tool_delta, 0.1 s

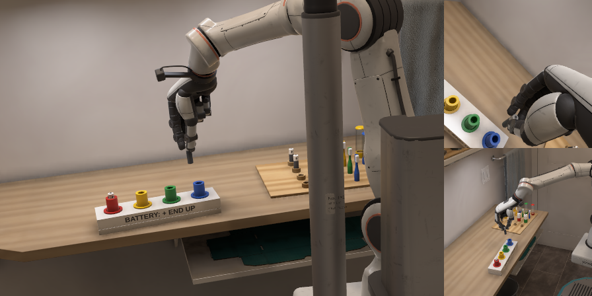R -120 463 1465, 1 100 0, -42 0 91, 3, tips 22 55 176, 34 80 178, 8 78 178, -15 61 80, -31 59 72. Camera 639, -3 31 95, 100 8 0

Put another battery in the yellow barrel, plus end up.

R552501497500501494497t500505499i499498499m501498499r500501500l501500500
